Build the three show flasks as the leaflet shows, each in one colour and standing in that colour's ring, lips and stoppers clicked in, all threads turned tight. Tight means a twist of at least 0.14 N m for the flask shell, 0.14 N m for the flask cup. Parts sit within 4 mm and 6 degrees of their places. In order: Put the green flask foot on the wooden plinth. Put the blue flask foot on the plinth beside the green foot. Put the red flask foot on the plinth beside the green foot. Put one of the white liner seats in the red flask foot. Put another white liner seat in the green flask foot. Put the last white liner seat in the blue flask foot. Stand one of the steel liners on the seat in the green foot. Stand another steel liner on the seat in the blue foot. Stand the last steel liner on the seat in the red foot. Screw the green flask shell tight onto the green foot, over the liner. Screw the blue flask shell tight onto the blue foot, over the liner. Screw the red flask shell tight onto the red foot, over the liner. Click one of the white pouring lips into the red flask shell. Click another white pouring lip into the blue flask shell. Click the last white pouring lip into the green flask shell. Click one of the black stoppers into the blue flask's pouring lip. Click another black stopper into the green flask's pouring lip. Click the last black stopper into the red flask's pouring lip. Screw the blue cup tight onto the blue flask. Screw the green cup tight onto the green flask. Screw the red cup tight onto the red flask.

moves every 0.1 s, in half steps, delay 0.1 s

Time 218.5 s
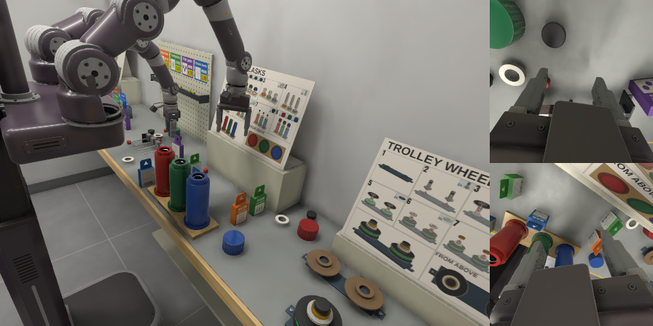C527 R501583468500600500599500489084e465474438 L422634572500600500550500413068e398523534

B499509500
B498523501
R494498502 B498535502
B498537502
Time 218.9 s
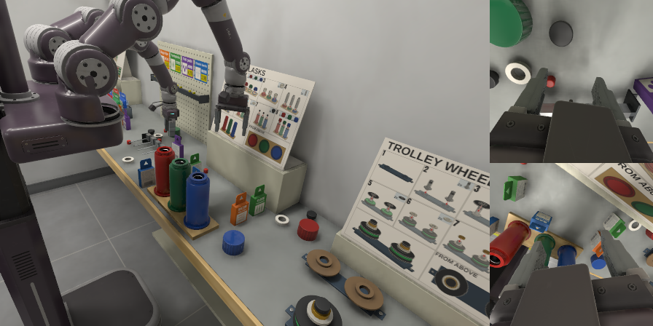C527 R498584471500600500599500489084e462474441 L419633575499600501550501414068e395523537

B498530501
hold
hold
hold
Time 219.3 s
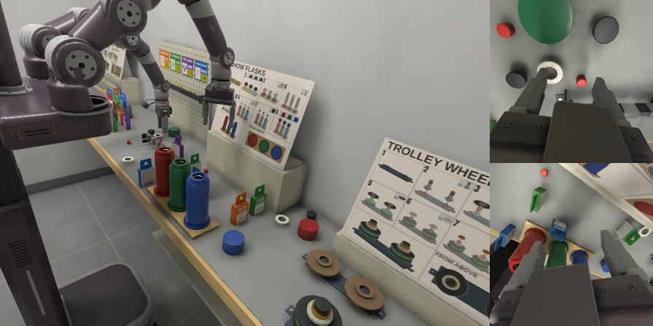C527 R488583481501600499599499489084e454474449 L409635584501600499551499414068e386523545

hold
hold
hold
hold
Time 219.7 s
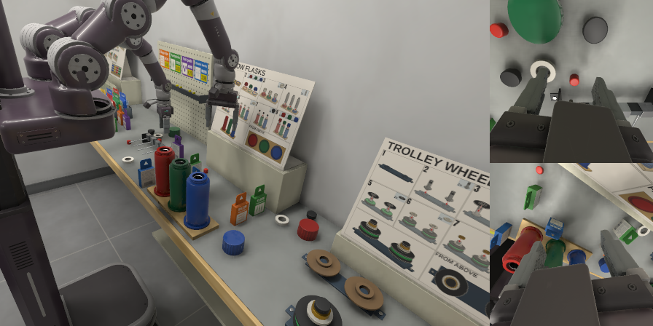C527 R490584479500600500599500489084e454474449 L411634582500600500551500414068e387523545

hold
hold
hold
L498498498500502500500
